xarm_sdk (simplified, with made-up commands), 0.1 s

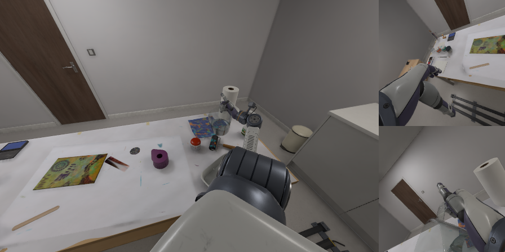R 327 -676 1195, 91 39 -14, 41 -89 20, 0, tips 64 96 80, 22 44 63, 5 46 58, -12 48 62, -30 53 81. L 558 349 1322, 0 0 -100, -100 0 0, 96, tips 15 12 123, 21 -106 124, 4 -106 125, -13 -107 122, -28 -104 102. Base. Head -56 40. Camera 98 -71 1579, 43 -64 -64, -83 -56 0
right.set_servo_cartesian([326.8, -675.6, 1195.3, 124.6, -76.2, 79.4])
right.set_gripper_position(0)
right.move_thumb(64.2, 95.9, 80.0)
right.move_index(22.2, 43.9, 63.0)
right.move_middle(5.1, 45.8, 58.2)
right.move_ring(-12.2, 48.4, 62.2)
right.move_little(-30.0, 53.1, 81.3)
left.set_servo_cartesian([558.2, 348.8, 1321.8, 180.0, 0.0, -90.0])
left.set_gripper_position(850)
left.move_thumb(15.0, 12.0, 123.1)
left.move_index(21.1, -105.6, 124.2)
left.move_middle(4.0, -106.2, 125.3)
left.move_ring(-12.6, -106.9, 121.5)
left.move_little(-28.1, -104.4, 102.2)
base.move(0.0, 0.0, 0.0)
head.move(-56.0, 39.9)

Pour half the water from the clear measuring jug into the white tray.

right.set_servo_cartesian([284.6, -672.4, 1182.1, 120.8, -73.0, 80.5])
right.move_thumb(63.8, 95.9, 80.2)
right.move_index(22.9, 45.3, 61.6)
right.move_middle(5.2, 46.2, 58.0)
right.move_ring(-12.2, 48.6, 61.6)
right.move_little(-29.9, 52.6, 81.1)
left.set_servo_cartesian([557.9, 349.6, 1321.8, 180.0, 0.0, -90.0])
base.move(0.1, 0.2, 0.0)
